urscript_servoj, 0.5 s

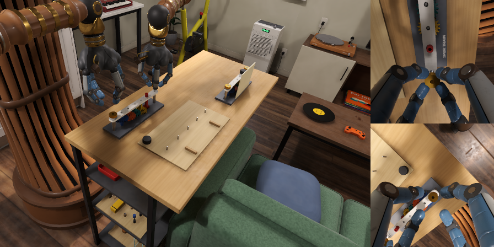R joints 45 94 -86 136 86 -91 -83, 512 -114 189, 18 -1 -98, -98 9 -18, 49, tips 0 -35 179, 34 0 179, 0 34 179, -34 0 179. L joints 50 91 -95 128 89 -85 115, 525 161 116, -1 0 -100, -81 -59 1, 24, tips 0 22 179, 22 0 179, -1 -22 179, -22 1 179. Torso joints 330. Camera 1039 -658 703, -30 71 -64, 88 47 11
servoj([0.7792, 1.6460, -1.4940, 2.3721, 1.4979, -1.5870, -1.4511]) # right
rq_move(191) # right
set_thumb([0.000, -0.035, 0.179]) # right
set_index([0.034, 0.000, 0.179]) # right
set_middle([0.000, 0.034, 0.179]) # right
set_ring([-0.034, 0.000, 0.179]) # right
servoj([0.8684, 1.5960, -1.6551, 2.2383, 1.5468, -1.4894, 1.9996]) # left
rq_move(223) # left
set_thumb([0.000, 0.022, 0.179]) # left
set_index([0.022, 0.000, 0.179]) # left
set_middle([-0.001, -0.022, 0.179]) # left
set_ring([-0.022, 0.001, 0.179]) # left
set_torso([0.330])

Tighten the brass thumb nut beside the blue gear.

servoj([0.7236, 1.6135, -1.5561, 2.3060, 1.5318, -1.5611, -1.7937]) # right
servoj([0.8690, 1.5984, -1.6509, 2.2390, 1.5513, -1.4910, 1.9994]) # left
rq_move(243) # left
set_thumb([0.000, 0.013, 0.174]) # left
set_index([0.009, 0.001, 0.173]) # left
set_middle([0.000, -0.011, 0.174]) # left
set_ring([-0.008, 0.000, 0.173]) # left
set_torso([0.328])
